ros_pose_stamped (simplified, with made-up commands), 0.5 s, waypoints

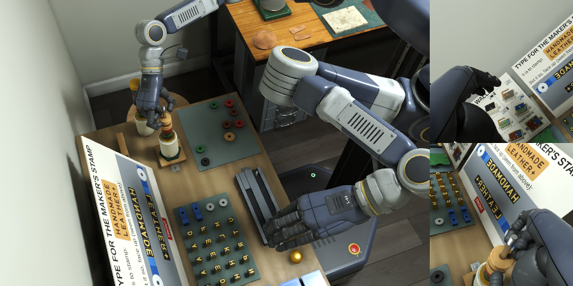R 545 -165 1012, -25 27 -93, 72 69 0, 26, tips 16 18 107, 16 75 107, 6 44 74, -9 41 66, -21 38 59. L 421 319 1261, 25 -4 -97, -95 16 -26, 96, tips 15 12 123, 21 -106 124, 4 -106 125, -13 -107 122, -28 -104 102. Base. Camera 669 549 2022, -19 -50 -85, -94 35 0
right_pose: {position: {x: 0.5455, y: -0.1647, z: 1.0122}, orientation: {x: -0.385, y: -0.904, z: -0.074, w: 0.172}}
right_gripper: {position: 0.0261}
right_thumb: {thumb_x: 0.0160, thumb_y: 0.0184, thumb_z: 0.1067}
right_index: {index_x: 0.0162, index_y: 0.0755, index_z: 0.1075}
right_middle: {middle_x: 0.0064, middle_y: 0.0435, middle_z: 0.0740}
right_ring: {ring_x: -0.0095, ring_y: 0.0406, ring_z: 0.0656}
right_little: {little_x: -0.0209, little_y: 0.0382, little_z: 0.0589}
left_pose: {position: {x: 0.4206, y: 0.3194, z: 1.2608}, orientation: {x: -0.639, y: 0.758, z: -0.099, w: 0.083}}
left_gripper: {position: 0.0960}
left_thumb: {thumb_x: 0.0150, thumb_y: 0.0120, thumb_z: 0.1231}
left_index: {index_x: 0.0211, index_y: -0.1057, index_z: 0.1242}
left_middle: {middle_x: 0.0040, middle_y: -0.1062, middle_z: 0.1253}
left_ring: {ring_x: -0.0125, ring_y: -0.1069, ring_z: 0.1215}
left_little: {little_x: -0.0281, little_y: -0.1044, little_z: 0.1022}
base: {forward: 0.0000, left: 0.0000, turn_left: 0.000}

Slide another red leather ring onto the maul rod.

right_pose: {position: {x: 0.5257, y: -0.1735, z: 1.0911}, orientation: {x: -0.368, y: -0.912, z: -0.068, w: 0.166}}
right_gripper: {position: 0.0239}
right_thumb: {thumb_x: 0.0160, thumb_y: 0.0196, thumb_z: 0.1067}
right_index: {index_x: 0.0162, index_y: 0.0742, index_z: 0.1075}
right_middle: {middle_x: 0.0059, middle_y: 0.0436, middle_z: 0.0744}
right_ring: {ring_x: -0.0102, ring_y: 0.0406, ring_z: 0.0661}
right_little: {little_x: -0.0211, little_y: 0.0392, little_z: 0.0593}
left_pose: {position: {x: 0.4205, y: 0.3194, z: 1.2608}, orientation: {x: -0.639, y: 0.758, z: -0.099, w: 0.083}}
base: {forward: -0.0001, left: 0.0001, turn_left: 0.000}
